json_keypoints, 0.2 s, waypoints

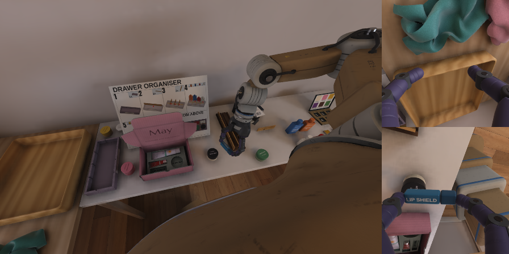R 229 -320 116, -18 26 -95, -97 12 22, 66, tips 0 -62 146, 0 20 147. L 326 441 162, 36 19 -91, 31 90 31, 59, tips 0 38 146, 0 -37 147. Base. Head -32 52. Camera 81 -40 614, 52 -33 -79, -53 -85 0
{"right": {"points": [251.6, -351.0, 229.5, 270.9, -325.2, 106.3, 187.9, -315.2, 125.2], "thumb": [0.0, -61.8, 145.7], "index": [0.0, 20.5, 147.1]}, "left": {"points": [283.1, 417.9, 271.3, 338.6, 476.1, 173.9, 313.8, 405.1, 149.4], "thumb": [0.0, 38.3, 146.1], "index": [0.0, -37.3, 146.7]}, "base": [0.0, 0.0, 0.000], "head": [-0.557, 0.906]}

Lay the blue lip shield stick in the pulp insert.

{"right": {"points": [232.8, -303.0, 233.4, 241.5, -268.9, 113.3, 172.1, -274.7, 127.7], "thumb": [0.0, -56.0, 146.6], "index": [0.0, 12.0, 144.4]}, "left": {"points": [283.0, 417.9, 271.6, 338.6, 476.0, 174.1, 313.7, 404.8, 149.6], "thumb": [0.0, 38.8, 146.7], "index": [0.0, -37.6, 146.8]}}
